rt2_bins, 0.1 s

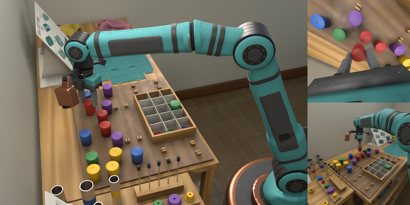R 858 -41 124, 0 0 -100, -92 39 0, 42. Camera 538 885 827, 7 -80 -60, -100 -8 -1

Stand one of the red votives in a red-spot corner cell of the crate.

0 112 118 129 128 128 128 165
